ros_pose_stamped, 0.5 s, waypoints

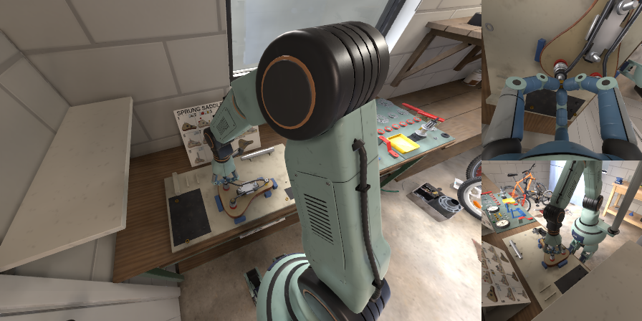R 411 108 125, -1 0 -100, -99 15 1, 7, tips 0 -12 133, 10 6 132, -10 6 133. Base. Head -22 51. Camera 43 182 709, 59 -23 -77, -37 -93 0
pose: {position: {x: 0.4110, y: 0.1078, z: 0.1247}, orientation: {x: 0.651, y: -0.759, z: -0.003, w: 0.001}}
gripper: {position: 0.0075}
thumb: {thumb_x: 0.0000, thumb_y: -0.0122, thumb_z: 0.1333}
index: {index_x: 0.0097, index_y: 0.0056, index_z: 0.1325}
middle: {middle_x: -0.0103, middle_y: 0.0058, middle_z: 0.1330}
base: {forward: 0.0000, left: 0.0000, turn_left: 0.000}
head: {pan: -0.376, tilt: 0.886}

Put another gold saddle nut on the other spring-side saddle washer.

pose: {position: {x: 0.4126, y: 0.1064, z: 0.1134}, orientation: {x: 0.651, y: -0.759, z: -0.003, w: 0.001}}
gripper: {position: 0.0000}
thumb: {thumb_x: 0.0000, thumb_y: -0.0108, thumb_z: 0.1327}
index: {index_x: 0.0063, index_y: 0.0036, index_z: 0.1300}
middle: {middle_x: -0.0074, middle_y: 0.0041, middle_z: 0.1311}
head: {pan: -0.375, tilt: 0.886}
